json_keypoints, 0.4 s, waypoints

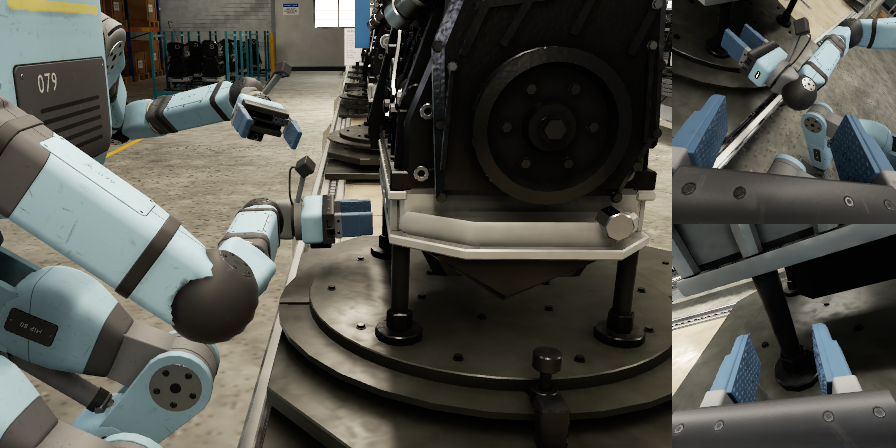R 550 138 746, 100 3 3, 4 -99 -10, 49. L 372 321 861, 38 -87 -31, -83 -47 29, 94. Camera 538 -936 1045, -3 96 -28, 100 3 -1
{"right": {"points": [429.7, 134.0, 741.6, 548.3, 172.2, 749.0, 550.8, 103.7, 742.3]}, "left": {"points": [326.9, 425.3, 898.9, 324.7, 294.2, 877.7, 419.8, 347.5, 844.5]}}

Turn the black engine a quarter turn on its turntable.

{"right": {"points": [476.2, 135.3, 738.7, 594.8, 172.5, 746.0, 597.4, 107.0, 739.6]}, "left": {"points": [326.8, 425.4, 898.7, 324.6, 294.3, 877.6, 419.7, 347.5, 844.4]}}
